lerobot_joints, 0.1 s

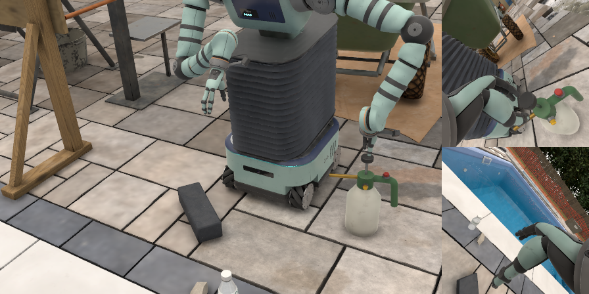R joints 53 13 -45 123 48 -144 112, 483 1 588, 0 0 -100, 100 0 0, 81, tips 13 -10 103, 18 89 104, 3 90 105. L joints 16 81 -53 100 -106 65 17, 202 428 368, 0 -1 -100, 91 41 0, 36, tips 12 -15 104, 18 -64 105, 4 -64 105. Torso joints 19. Camera 1675 828 1301, -70 -49 -52, -53 85 -8
{"right_j1.pos": 53.0, "right_j2.pos": 12.7, "right_j3.pos": -45.1, "right_j4.pos": 122.9, "right_j5.pos": 48.1, "right_j6.pos": -143.9, "right_j7.pos": 112.4, "right_grip.pos": 100, "right_thumb_x.pos": 12.6, "right_thumb_y.pos": -10.4, "right_thumb_z.pos": 103.3, "right_index_x.pos": 17.8, "right_index_y.pos": 89.0, "right_index_z.pos": 104.3, "right_middle_x.pos": 3.4, "right_middle_y.pos": 89.7, "right_middle_z.pos": 105.3, "left_j1.pos": 16.4, "left_j2.pos": 80.8, "left_j3.pos": -52.8, "left_j4.pos": 100.0, "left_j5.pos": -106.1, "left_j6.pos": 65.3, "left_j7.pos": 17.2, "left_grip.pos": 45, "left_thumb_x.pos": 12.3, "left_thumb_y.pos": -14.9, "left_thumb_z.pos": 104.2, "left_index_x.pos": 17.7, "left_index_y.pos": -63.5, "left_index_z.pos": 105.1, "left_middle_x.pos": 3.6, "left_middle_y.pos": -63.9, "left_middle_z.pos": 105.1, "t1.pos": 19.4}

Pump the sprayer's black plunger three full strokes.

{"right_j1.pos": 53.0, "right_j2.pos": 12.7, "right_j3.pos": -45.2, "right_j4.pos": 122.9, "right_j5.pos": 48.1, "right_j6.pos": -143.9, "right_j7.pos": 112.4, "right_grip.pos": 100, "right_thumb_x.pos": 12.6, "right_thumb_y.pos": -10.3, "right_thumb_z.pos": 103.3, "right_index_x.pos": 17.8, "right_index_y.pos": 89.0, "right_index_z.pos": 104.3, "right_middle_x.pos": 3.4, "right_middle_y.pos": 89.6, "right_middle_z.pos": 105.3, "left_j1.pos": 18.8, "left_j2.pos": 79.6, "left_j3.pos": -55.4, "left_j4.pos": 99.7, "left_j5.pos": -111.2, "left_j6.pos": 67.2, "left_j7.pos": 16.0, "left_grip.pos": 45, "left_thumb_x.pos": 12.1, "left_thumb_y.pos": -15.4, "left_thumb_z.pos": 104.4, "left_index_x.pos": 17.7, "left_index_y.pos": -62.8, "left_index_z.pos": 105.5, "left_middle_x.pos": 3.6, "left_middle_y.pos": -64.1, "left_middle_z.pos": 105.1, "t1.pos": 19.4}
